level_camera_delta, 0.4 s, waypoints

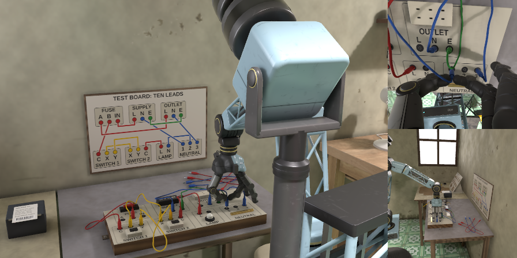R 121 620 1256, 1 100 -1, 94 0 35, 4, tips 0 -16 158, 30 95 176, 0 11 161, -30 95 176. Camera 1519, 0 27 96, 100 0 0

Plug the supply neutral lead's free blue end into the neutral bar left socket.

R500511500500500500496t500514491i500501500m500476484r500500500
